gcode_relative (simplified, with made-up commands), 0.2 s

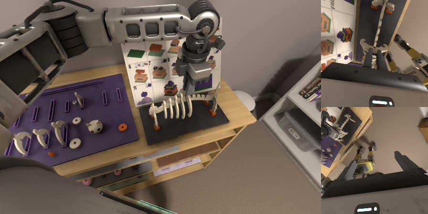R 316 -250 553, 0 0 -100, 0 -100 0, 110. L 451 29 168, 0 -1 -100, -83 -56 0, 13. Base. Head 17 53. Camera 111 21 506, 58 17 -80, 29 -96 0

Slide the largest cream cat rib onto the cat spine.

T2 G91 G1 X-0.3 Y-0.1 Z-10.3 A0.0 B0.0 C0.0 S0.0
